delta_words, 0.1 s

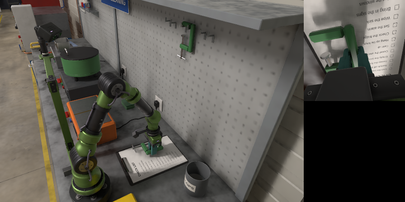R 11 791 758, 0 100 0, 45 0 -89, 18. Camera 826, 0 54 84, 100 -1 0

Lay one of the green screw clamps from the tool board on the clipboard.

R left 2 down 10 tipaway 0 close 17
